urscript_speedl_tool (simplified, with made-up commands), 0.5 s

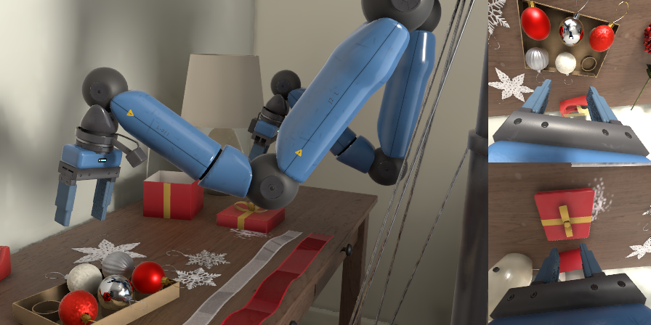R 35 312 1449, -32 94 9, -28 0 -96, 40. L -276 303 954, -21 98 0, -56 -12 -82, 69. Camera 468, 1 21 98, 100 -3 0

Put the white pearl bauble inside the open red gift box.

right: speedl(in_tool([0.029, 0.000, 0.080, 0.00, 0.00, 0.00]), a=5)
right: rq_move(146)
left: speedl(in_tool([0.015, -0.010, 0.083, 0.00, 0.00, 0.00]), a=5)
left: rq_move(68)
